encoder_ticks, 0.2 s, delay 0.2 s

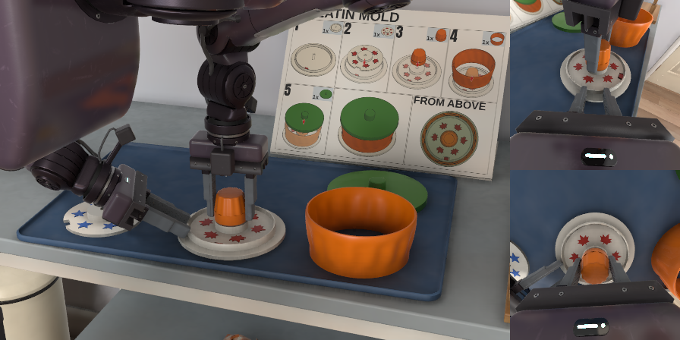R joints 82 15 -111 88 -67 -7 -32, 437 -37 48, 0 0 -100, 26 -97 0, 50. L joints 40 53 -102 108 13 -11 -133, 393 28 28, 47 -69 -55, -83 -56 0, 30. Torso joints 737. Base. Camera -477 -595 599, 79 45 -41, 48 -88 -2
2978,2224,783,3050,1291,1966,1679,50,2506,2649,889,3278,2191,1922,534,30,737,0,0,2048

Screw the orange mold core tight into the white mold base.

2911,2248,872,3038,1234,1902,2195,40,2505,2645,888,3271,2185,1918,536,30,738,0,0,2048
